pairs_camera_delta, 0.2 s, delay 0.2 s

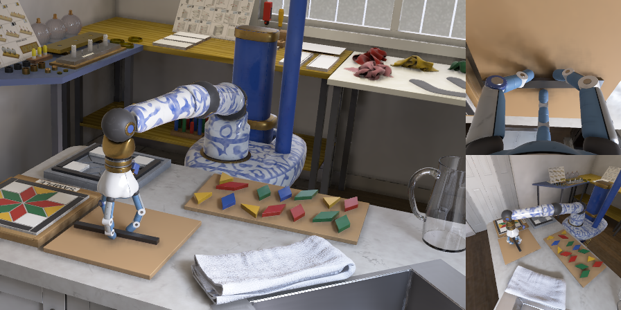R -266 168 1615, -7 93 36, 69 31 -65, 38, tips 0 -27 147, 23 13 147, -23 14 147. Base. Camera 789, 7 -93 -36

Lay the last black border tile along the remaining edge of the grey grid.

position x=-1 y=+0 z=+0 grip=-14 thumb thumb_x=+0 thumb_y=+7 thumb_z=+0 index index_x=-7 index_y=-4 index_z=+0 middle middle_x=+5 middle_y=-3 middle_z=+0 | base forward=+0 left=+0 turn_left=+0.0
